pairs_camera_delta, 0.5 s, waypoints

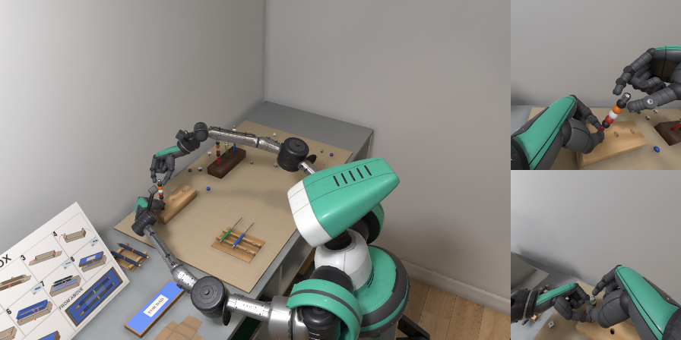R -331 35 1527, -23 97 4, -92 -23 31, 9, tips 14 29 124, 15 64 126, 7 42 70, -10 40 62, -21 39 58. L -339 118 1571, 44 0 90, 86 31 -42, 0, tips 15 -36 124, 17 -55 126, 7 -45 62, -10 -43 56, -22 -41 51. Base. Camera 1092, 1 -81 -58

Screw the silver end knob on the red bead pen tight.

R: position x=+1 y=-1 z=-1 rotation rx=-0.1 ry=-0.5 rz=+0.0 grip=-5 thumb thumb_x=+1 thumb_y=+5 thumb_z=+0 index index_x=+1 index_y=-6 index_z=+0 middle middle_x=-1 middle_y=+2 middle_z=+4 ring ring_x=+0 ring_y=+1 ring_z=+3 little little_x=+1 little_y=+0 little_z=+1 | L: position x=+0 y=+0 z=+0 thumb thumb_x=+2 thumb_y=-12 thumb_z=-4 index index_x=+2 index_y=+12 index_z=-5 middle middle_x=+0 middle_y=+0 middle_z=+0 ring ring_x=+0 ring_y=+1 ring_z=+0 little little_x=+0 little_y=+0 little_z=+0 | base forward=+0 left=+0 turn_left=+0.0
